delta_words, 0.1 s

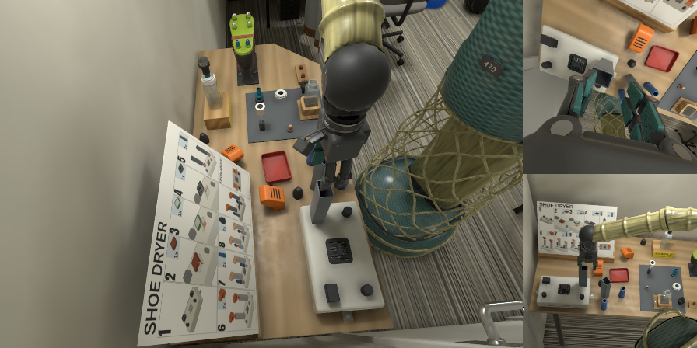R 109 482 285, 0 100 -2, -16 2 99, 53. Base. Camera 754, -6 86 50, 100 7 0

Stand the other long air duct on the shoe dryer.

R right 7 away 41 ccw 12 close 4 B500500500
